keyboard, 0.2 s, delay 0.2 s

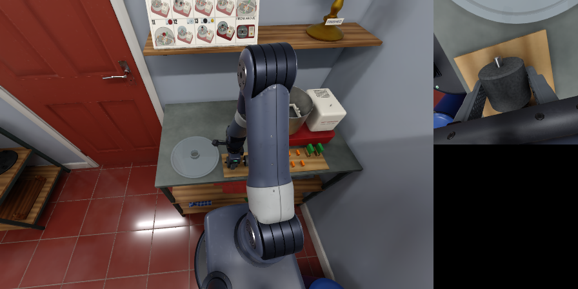R 76 733 404, 0 100 -1, -8 1 100, 57. Base. Camera 773, 0 82 57, 100 0 0

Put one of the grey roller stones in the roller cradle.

> d10 r28 w8 x11
